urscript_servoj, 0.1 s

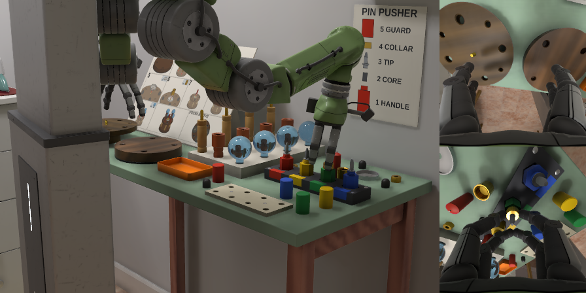R joints -12 -16 57 64 133 141 -87, 442 -91 69, -11 11 -99, -70 -72 0, 18, tips 18 -17 147, 18 17 147, -18 7 144, -18 -5 144. L joints 69 -34 65 82 61 -149 102, 196 494 109, 0 0 -100, 34 -94 0, 126, tips 18 74 147, 18 -74 147, -18 -74 147, -18 74 147. Torso joints 754. Base. Camera -422 -1125 448, 49 84 -25, 86 -50 0
servoj([-0.2014, -0.2744, 0.9924, 1.1119, 2.3181, 2.4640, -1.5167]) # right
rq_move(219) # right
set_thumb([0.018, -0.017, 0.147]) # right
set_index([0.018, 0.017, 0.147]) # right
set_middle([-0.018, 0.007, 0.144]) # right
set_ring([-0.018, -0.005, 0.144]) # right
servoj([1.2006, -0.5975, 1.1329, 1.4390, 1.0611, -2.5967, 1.7810]) # left
rq_move(0) # left
set_thumb([0.018, 0.074, 0.147]) # left
set_index([0.018, -0.074, 0.147]) # left
set_middle([-0.018, -0.074, 0.147]) # left
set_ring([-0.018, 0.074, 0.147]) # left
set_torso([0.754])
set_base([0.000, 0.000, 0.0000])

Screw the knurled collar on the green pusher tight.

rq_move(211) # right
set_thumb([0.018, -0.020, 0.147]) # right
set_index([0.018, 0.019, 0.147]) # right
set_middle([-0.018, 0.009, 0.144]) # right
set_ring([-0.018, -0.007, 0.144]) # right
